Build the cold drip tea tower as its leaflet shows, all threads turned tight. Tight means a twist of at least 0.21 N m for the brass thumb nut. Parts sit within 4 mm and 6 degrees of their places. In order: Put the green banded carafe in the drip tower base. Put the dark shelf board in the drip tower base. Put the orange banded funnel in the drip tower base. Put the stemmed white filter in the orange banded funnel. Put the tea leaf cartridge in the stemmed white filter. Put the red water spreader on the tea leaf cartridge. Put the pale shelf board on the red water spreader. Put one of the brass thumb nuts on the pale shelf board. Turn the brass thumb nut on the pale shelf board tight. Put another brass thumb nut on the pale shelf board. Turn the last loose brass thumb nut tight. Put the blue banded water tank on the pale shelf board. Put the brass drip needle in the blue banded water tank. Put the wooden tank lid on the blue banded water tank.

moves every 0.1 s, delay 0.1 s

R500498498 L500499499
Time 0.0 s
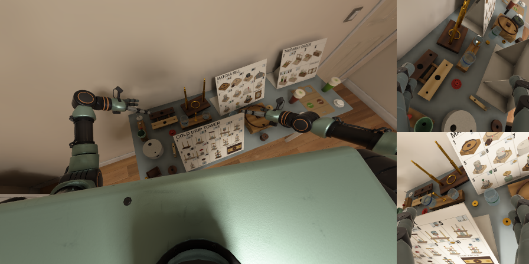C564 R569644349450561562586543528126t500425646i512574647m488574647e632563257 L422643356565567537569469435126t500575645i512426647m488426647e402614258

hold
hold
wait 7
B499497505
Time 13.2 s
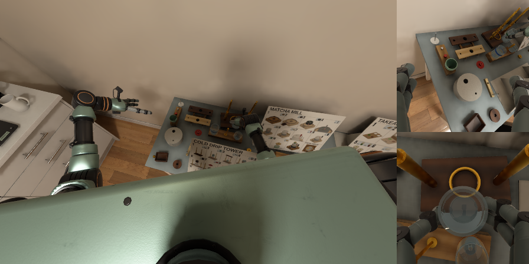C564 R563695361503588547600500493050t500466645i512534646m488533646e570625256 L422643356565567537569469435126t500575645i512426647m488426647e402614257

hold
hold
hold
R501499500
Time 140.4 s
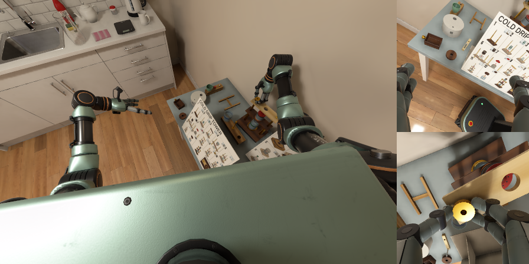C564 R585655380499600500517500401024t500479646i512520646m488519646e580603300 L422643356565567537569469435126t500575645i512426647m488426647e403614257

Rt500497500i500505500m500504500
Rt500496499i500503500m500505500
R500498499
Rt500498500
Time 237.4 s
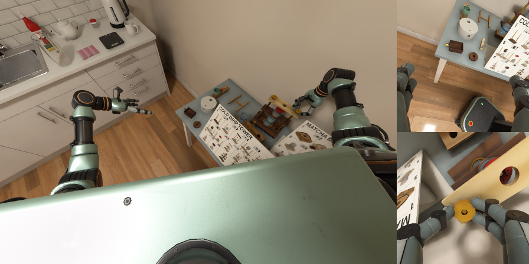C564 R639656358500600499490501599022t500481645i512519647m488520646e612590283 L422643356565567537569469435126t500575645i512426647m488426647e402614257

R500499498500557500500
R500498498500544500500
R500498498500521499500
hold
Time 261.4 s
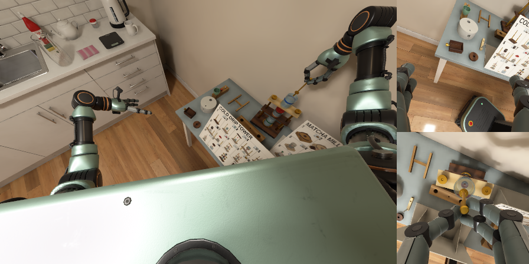C564 R624611370500600507589503455000t500491645i512512647m488503644e613581291 L422643356565567537569469435126t500575645i512426647m488426647e402614257

hold
R499511498500500499500
R499524498
R498533498500499498500
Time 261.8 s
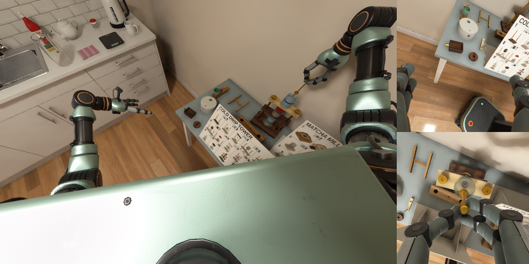C564 R624612370501600507589502455000t500491645i512512647m488503644e612581291 L422643356565567537569469435126t500575645i512426647m488426647e402614257

R499532499
R499528499500500498500
R499521499500501498500
R499510498
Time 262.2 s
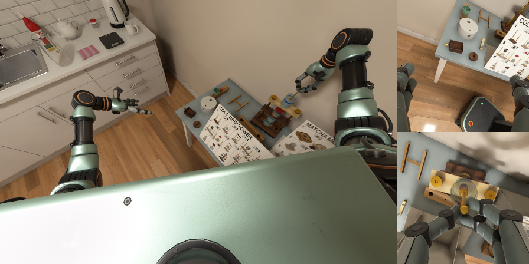C564 R624626370503600506590500456000t500491645i512512647m488503644e611586289 L422643356565567537569469435126t500575645i512426647m488426647e402614257

R499503498501500499500
hold
hold
hold
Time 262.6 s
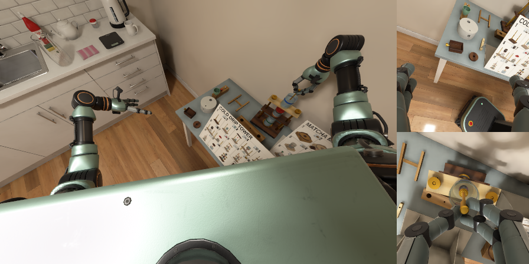C564 R624629370504600507590499456000t500491645i512512647m488503644e610588288 L422643356565567537569469435126t500575645i512426647m488426647e402614257

R500498498
hold
R500499499
R500501500
R499503499
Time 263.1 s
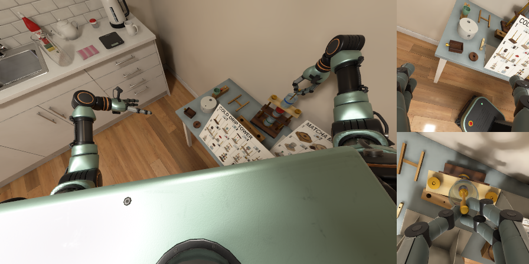C564 R624629370505600507590499456000t500491645i512512647m488503644e610588288 L422643356565567537569469435126t500575645i512426647m488426647e402614257

R499504498
R499505498
R499505498
R499504499
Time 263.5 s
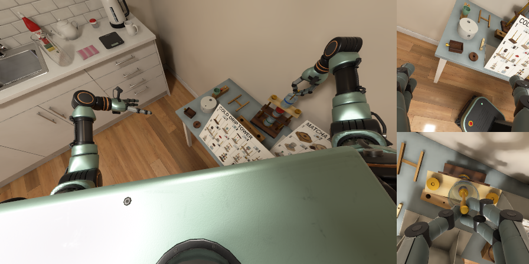C564 R624631370505600507590499456000t500491645i512512647m488503644e610588288 L422643356565567537569469435126t500575645i512426647m488426647e402614257

R499504499
R499504499
R499504498
R500504498
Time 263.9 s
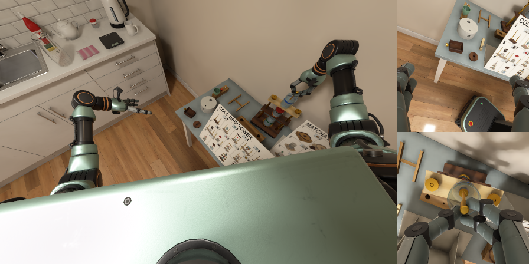C564 R624633370504600507590499456000t500491645i512512647m488503644e609589288 L422643356565567537569469435126t500575645i512426647m488426647e402614257

R500504498
R500504498
R499503498
hold
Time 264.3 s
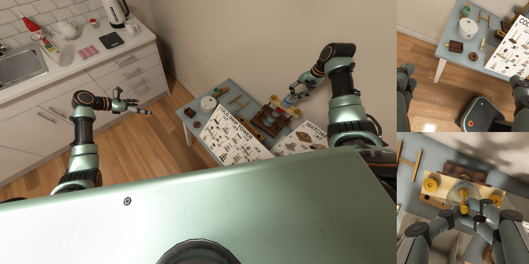C564 R624636370504600507590499456000t500491645i512512647m488503644e609590288 L422643356565567537569469435126t500575645i512426647m488426647e402614257

hold
hold
R500499499t500503499i500494498
Rt500501500i500499500m500499500
Rt500498500i500502500m500502500
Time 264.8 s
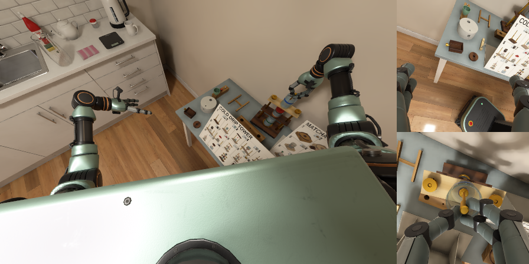C564 R624636370505600507590499456000t500491646i512512647m488503644e609590288 L422643356565567537569469435126t500575645i512426647m488426647e402614257

Rt500497500i500503500m500504500
Rt500496499i500503499m500505500
Rt500491499i500507499m500510501
Rt500490500i500507500m500513502
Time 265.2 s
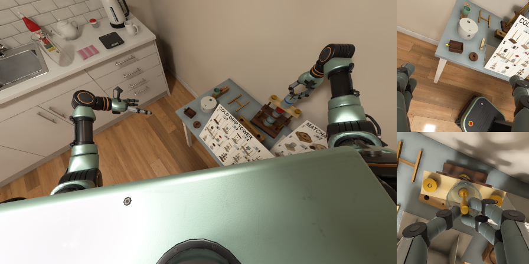C564 R624636370504600507590499456005t500488646i512515647m488506644e609590288 L422643356565567537569469435126t500575645i512426647m488426647e402614257

Ri500504500m500512502
hold
Rm500504501
Rt500499500
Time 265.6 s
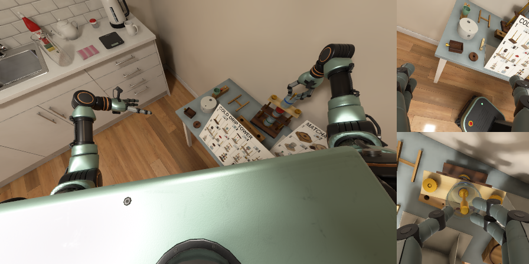C564 R624636370504600507590499456024t500479645i512521647m488518646e609590288 L422643356565567537569469435126t500575645i512426647m488426647e402614257

hold
Rm500501500
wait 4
R500498498
hold
hold
hold
R499490498
R499480498t500496500i500504500m500504500
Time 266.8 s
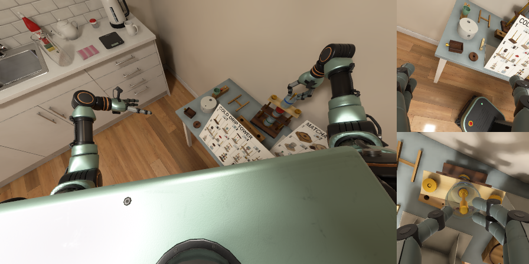C564 R624635370504600507590499456026t500478646i512521647m488521646e609590288 L422643356565567537569469435126t500575645i512426647m488426647e402614257

R498470497t500488500i500513500m500513500
R496467493500499500500t500480500i500520500m500520500
R490473481501496499500t500480500i500520500m500520500
R482485469503493497500
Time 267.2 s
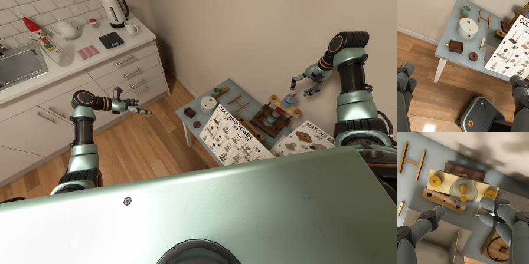C564 R623624368505600508590499457055t500463646i512535647m488535647e612587287 L422643356565567537569469435126t500575645i512426647m488426647e402614257

R475502463503490496500
R470517465503489497500t500498500
R469532477503489499500
R471540491503490501500
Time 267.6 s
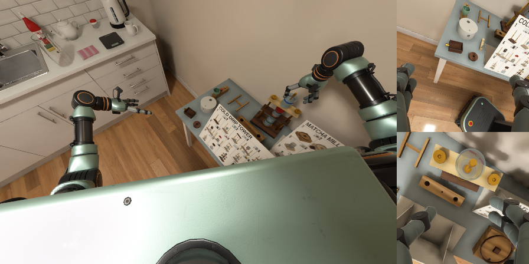C564 R613627356509599513595495469074t500454646i512545647m488544647e624578272 L422643356565567537569469435126t500575645i512426647m488426647e402614258

R474541503502491501500
R478535508502492501500
R482526509502494501500
R487517507502495500500
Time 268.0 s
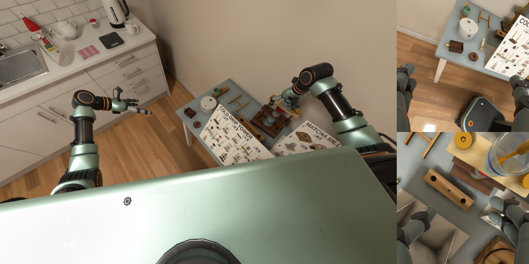C564 R603643357506598517598497481074t500454646i512545647m488545647e618591269 L422643356565567537569469435126t500575645i512426647m488426647e402614257

R492508503501497500500
hold
hold
hold
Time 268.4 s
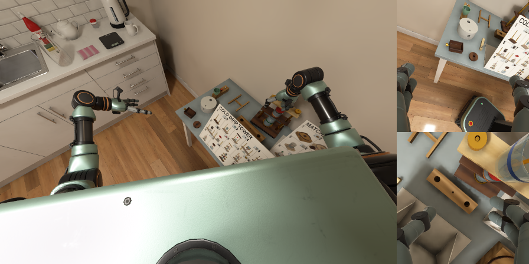C564 R601647359505598518599498484074t500454646i512545647m488545647e612597270 L422643356565567537569469435126t500575645i512426647m488426647e402614257

hold
hold
B500503504
B500510515
B501521531
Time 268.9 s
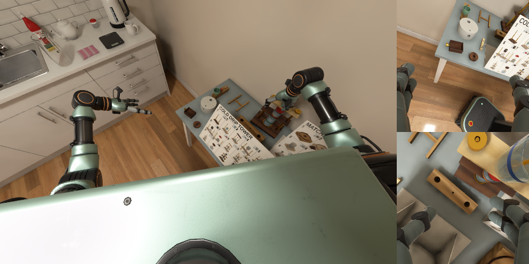C564 R600647359505598518599498484074t500454646i512545647m488545647e612597270 L421643356565567537569469435126t500575645i512426647m488426647e402614257

B501532546
B501541559
B500548569
B500551574
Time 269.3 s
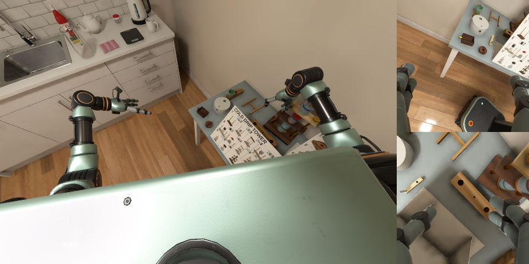C564 R599647359505598518599498484074t500454646i512545647m488545647e610597270 L420643356564567537569469435126t500575645i512426647m488426647e400614257

B500549572
B500546568
B500539558
B500530545
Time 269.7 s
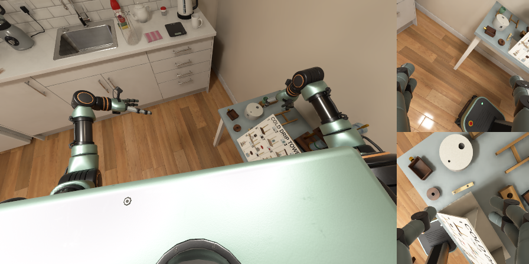C564 R601646359506598518599497484074t500454646i512545647m488545647e614597270 L422643355565567537569469435126t500575645i512426647m488426647e404614256

B500520531
hold
R505501500
hold
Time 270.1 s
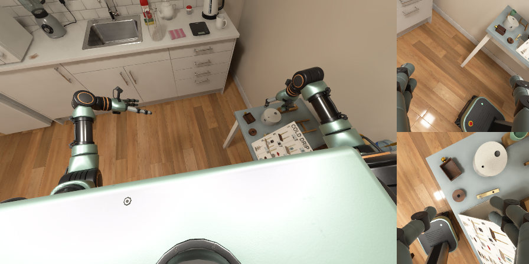C564 R602646359506598518599497484074t500454646i512545647m488545647e615597271 L423643356565566537569469435126t500575645i512426647m488426647e405614257

hold
hold
hold
hold
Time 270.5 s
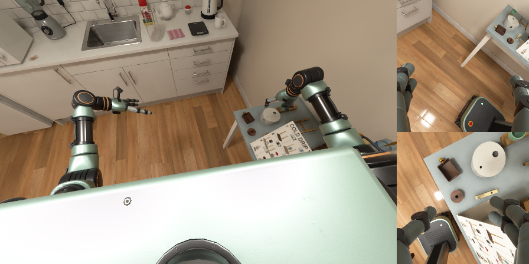C564 R600647359505598518599498484074t500454646i512545647m488545647e611597270 L421643356565567537569469435126t500575645i512426647m488426647e401614257

hold
hold
hold
hold
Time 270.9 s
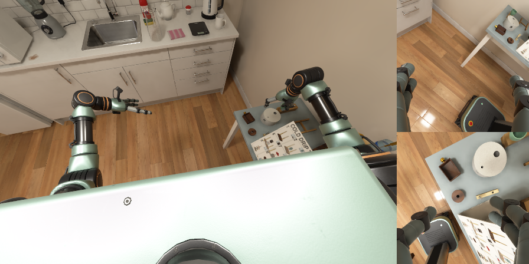C564 R601646359505598518599498484074t500454646i512545647m488545647e613597270 L422643356565567537569469435126t500575645i512426647m488426647e403614257

R496510496501499500500
R492522492501498500500
R488534489501497501500
R487540488502497501500
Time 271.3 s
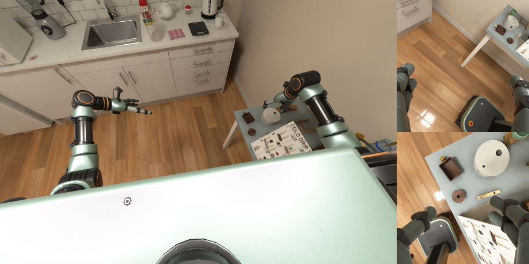C564 R599651358505598519599498486074t500454646i512545647m488545647e611599269 L422643356565567537569469435126t500575645i512426647m488426647e402614257

R487546488502497501500
R488549488502496501500
R489550490
R491552491502497500500
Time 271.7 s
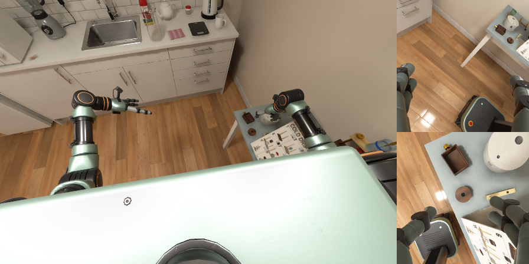C564 R594672353502598521600500491074t500454646i512545647m488545647e601610262 L422643356565567537569469435126t500575645i512426647m488426647e402614257

R493551494
R496552495
R498546498
R500540499
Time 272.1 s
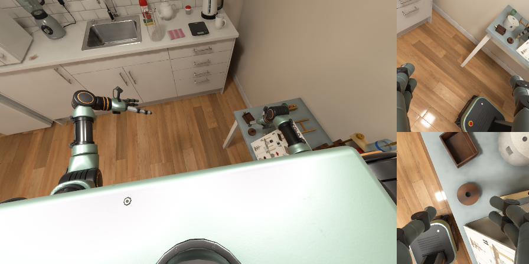C564 R591691352501597522600500493074t500454646i512545647m488545647e593615261 L422643356565567537569469435126t500575645i512426647m488426647e402614257

R500531499
R500523499
R500512499
hold
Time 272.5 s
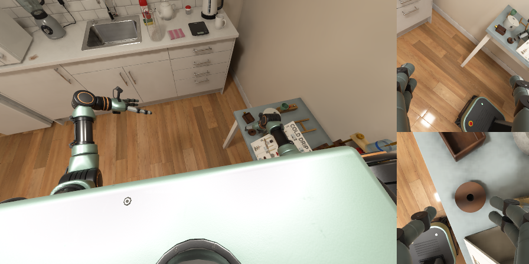C564 R591706351501597523600500493074t500454646i512545647m488545647e586618265 L422643356565567537569469435126t500575645i512426647m488426647e402614257

hold
hold
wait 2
R500499500
hold
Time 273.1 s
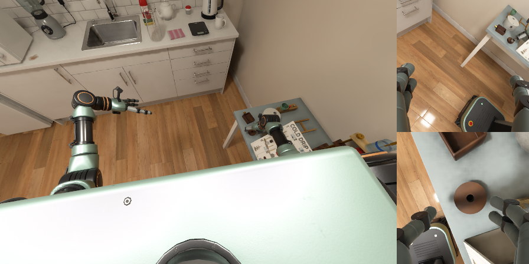C564 R591707351502597523600500493074t500454646i512545647m488545647e586618265 L422643356565567537569469435126t500575645i512426647m488426647e402614257

R500499500
hold
hold
R506502504
R512506507499501500500t500503500i500497500m500497500
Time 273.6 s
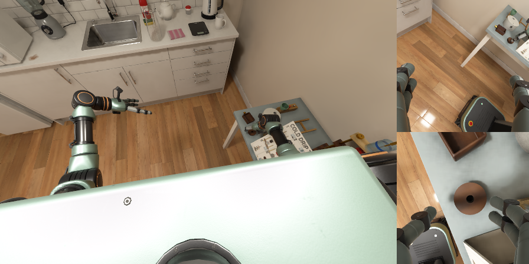C564 R591707352502597523600500493074t500454646i512545647m488545647e586618265 L422643356565567537569469435126t500575645i512426647m488426647e402614257

R511514507i500498500
R504520503i500497500
R500520500t500503500m500498500
R500514498t500506500i500495500m500495500
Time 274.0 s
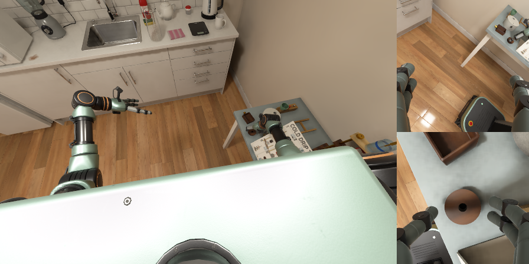C564 R595712354501598522600500492069t500456646i512543647m488542647e583618272 L422643356565567537569469435126t500575645i512426647m488426647e402614257

R500507498t500501500i500499500m500499500
Rt500499500m500501500
hold
hold
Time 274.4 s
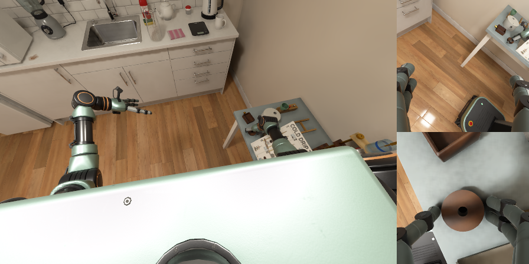C564 R595717354502598522600500492064t500459646i512541647m488540646e582617275 L422643356565567537569469435126t500575645i512426647m488426647e402614257

Rt500504500i500496500m500496500
Rt500505500i500495500m500495500
Rt500505500
Rt500505500i500495500m500495500
Rt500505500i500495500m500495500
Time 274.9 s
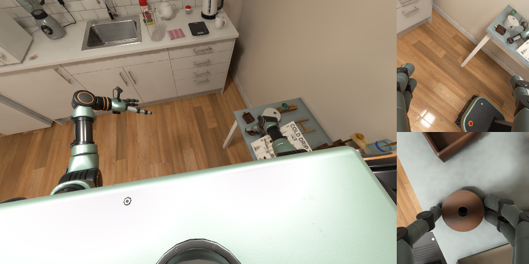C564 R595717354502598522600500492058t500462646i512537647m488537646e582617274 L422643356565567537569469435126t500575645i512426647m488426647e402614257

Rt500505500i500495500m500495500
Rt500500499i500499500m500495500
Rt500503499i500497499m500498500
Rt500510498i500493498m500494499
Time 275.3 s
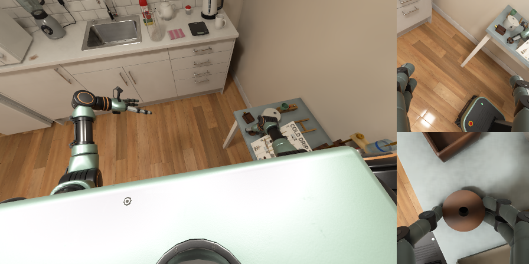C564 R595717354502598522600500492053t500464646i512534647m488534647e582617275 L422643356565567537569469435126t500575645i512426647m488426647e402614257

Rt500516496i500489497m500491498
Rt500517496i500488498m500489498
Ri500487498m500488498
hold
hold
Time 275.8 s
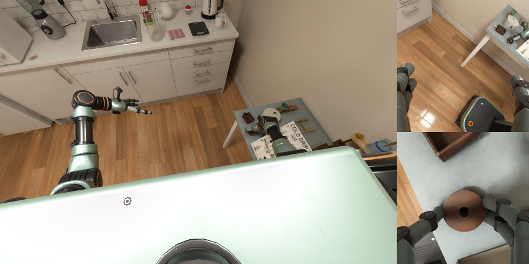C564 R595717354502598522600500492050t500467645i512534646m488533646e582617274 L422643356565567537569469435126t500575645i512426647m488426647e402614257

R500490499
R500481499
R501472499
R500467498
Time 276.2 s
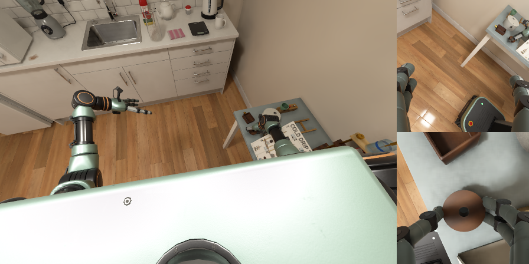C564 R595712354502598522600500492050t500467645i512534647m488533646e583618272 L422643356565567537569469435126t500575645i512426647m488426647e402614257

R500459499
R500454499
R500449500
R500447500
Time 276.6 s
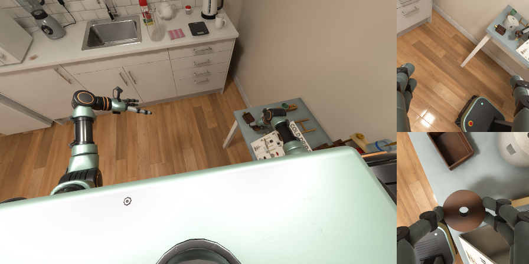C564 R595695354502598522600500492050t500467645i512534647m488533646e591616265 L422643356565567537569469435126t500575645i512426647m488426647e402614257

R501446503500501501500
R501447506500502501500
R502447511500505500500
R502446515500507500500
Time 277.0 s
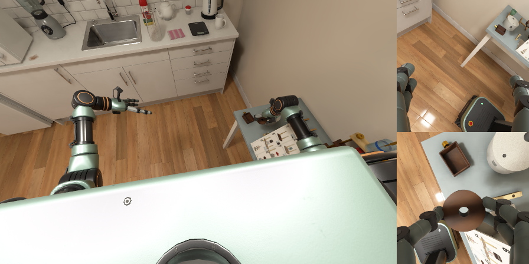C564 R595671357502597522599500489050t500467645i512534647m488533646e602609265 L422643356565567537569469435126t500575645i512426647m488426647e402614257

R502447518500508500500
R502450518500508500500
R501455516500508500500
R502459513500507500500
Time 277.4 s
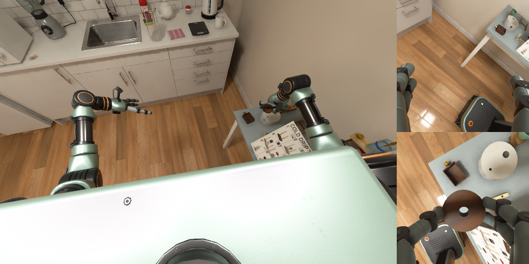C564 R596652363505597522598500479050t500467645i512534647m488533646e605604271 L422643356565567537569469435126t500575645i512426647m488426647e402614257

R501468510500505500500
R501475507500504500500
R500486503
hold
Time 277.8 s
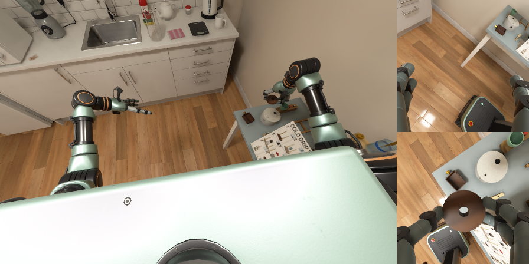C564 R597641367506597521596500472050t500467645i512534647m488533646e605601278 L422643356565567537569469435126t500575645i512426647m488426647e402614257

R500499499
hold
B500499499
B498493491
B493482477
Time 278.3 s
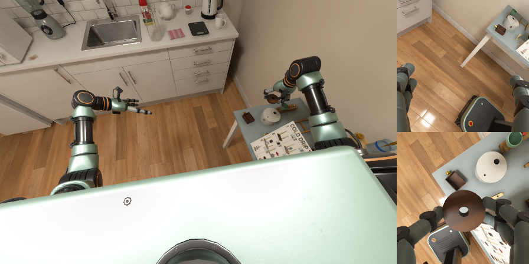C564 R597640368507597521596500472050t500467645i512534647m488533646e606601278 L422643356565567537569469435126t500575645i512426647m488426647e403614257

B487468460
B483456445
B479447434
B477443429
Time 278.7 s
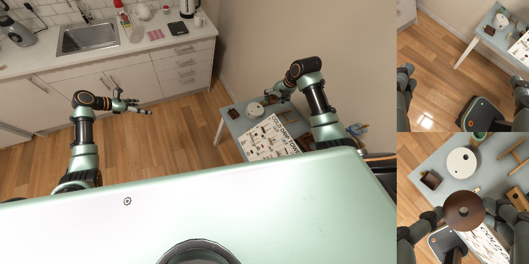C564 R598640367507597521596499472050t500467645i512534647m488533646e604601280 L423643355565566537569469434126t500575645i512426647m488426647e401614254

B476442427
B478447431
B481455441
B485463452
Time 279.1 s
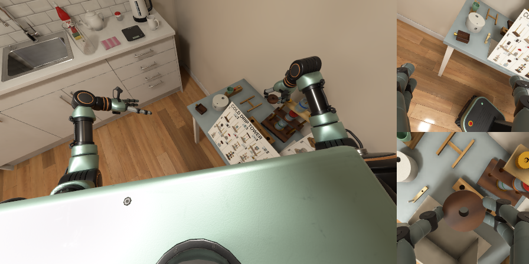C564 R596641367506598521596501472050t500467645i512534647m488533646e599601280 L421642355564567537569469435126t500575645i512426647m488426647e396614254

B491477470
B496489485
hold
hold
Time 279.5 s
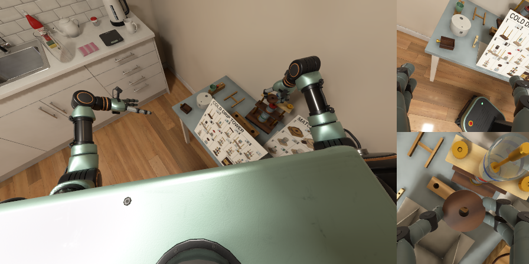C564 R595641368506597522596501472050t500467645i512534647m488533646e602601279 L420642356564567537569469435126t500575645i512426647m488426647e399614258

R497498499500500499500
hold
hold
hold
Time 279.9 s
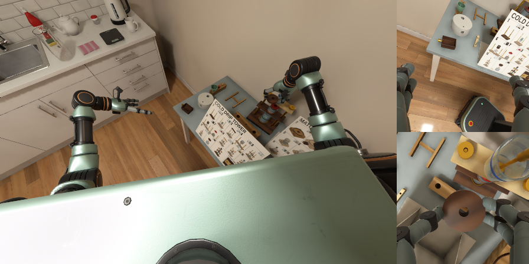C564 R597640368507597521596499472050t500467645i512534647m488533646e606601278 L422643356565567537569469435126t500575645i512426647m488426647e403614257

hold
hold
hold
hold
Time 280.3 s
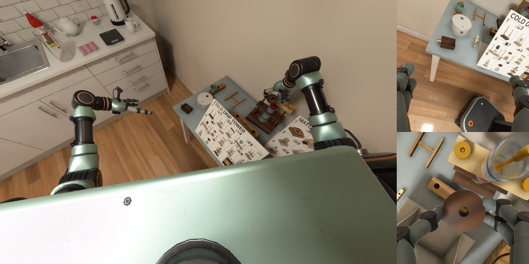C564 R597640368507597521596500472050t500467645i512534647m488533646e605601278 L422643356565567537569469435126t500575645i512426647m488426647e402614257

R503488495500502500500
R508478493500504500500
R517470497500505500500
R523469503500505500500
